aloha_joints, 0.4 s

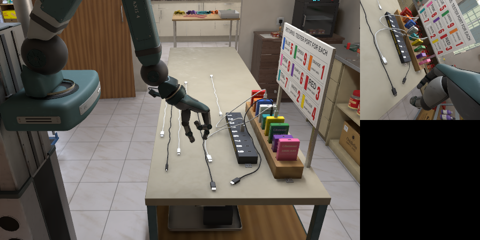R joints 0 27 142 -30 -27, 472 1 185, 11 -27 -96, 93 37 0, 14, tips 15 27 125, 15 67 125, 6 43 74. Torso joints 800. Base. Camera 442 -782 639, -3 89 -45, 100 2 -1
[-0.008, 0.468, 2.487, -0.518, -0.473, 0.14, 0.015, 0.027, 0.125, 0.015, 0.067, 0.125, 0.006, 0.043, 0.074, 0.800, 0.000, 0.000, 0.000]

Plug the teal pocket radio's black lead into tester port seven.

[0.010, 0.451, 2.463, -0.506, -0.346, 0.14, 0.015, 0.026, 0.124, 0.015, 0.067, 0.125, 0.006, 0.043, 0.074, 0.800, 0.000, 0.000, 0.000]
